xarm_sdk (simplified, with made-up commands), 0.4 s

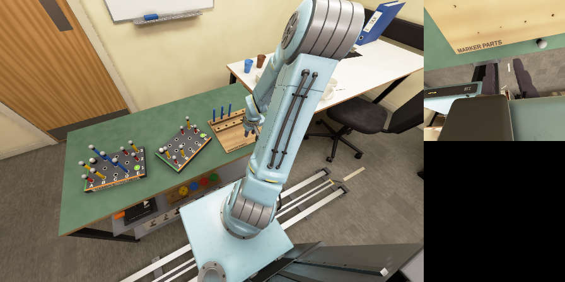R 352 -203 102, 1 0 -100, 1 -100 0, 30. Camera 6 154 698, 52 -25 -81, -43 -90 0
arm.set_servo_cartesian([351.6, -202.7, 102.1, 179.9, -0.4, 0.6])
arm.set_gripper_position(354)

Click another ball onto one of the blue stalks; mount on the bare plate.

arm.set_servo_cartesian([334.6, -285.7, 74.2, 179.7, -0.4, 0.5])
